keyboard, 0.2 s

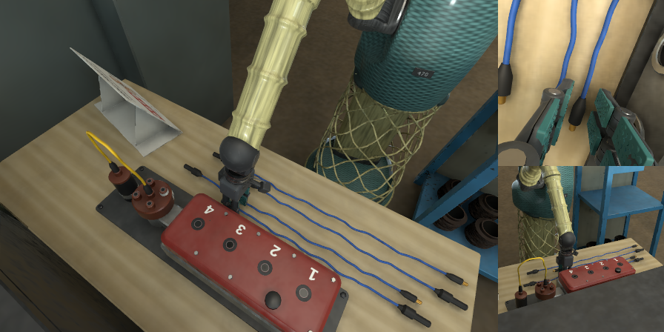R -32 685 363, -7 100 -1, -54 -4 -84, 29. Camera 1566, 1 81 59, 100 -1 0

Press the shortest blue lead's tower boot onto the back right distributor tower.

> a1 f8 s1
